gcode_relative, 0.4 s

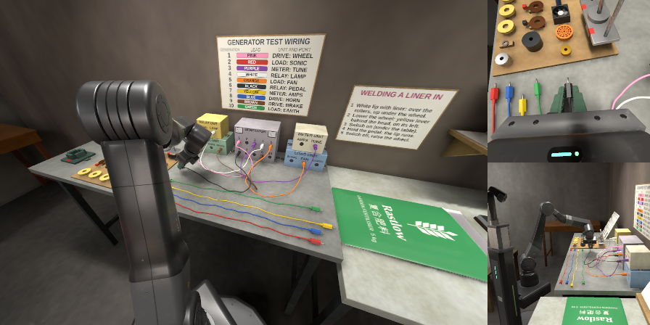R 567 -269 46, 56 26 -79, 42 -91 0, 15. Base. Head -42 34. Camera -104 -61 500, 61 -55 -57, -67 -74 0

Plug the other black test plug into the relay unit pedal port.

G91 G1 X10.2 Y-26.6 Z29.0 A0.0 B-0.2 C-16.3 S0.0
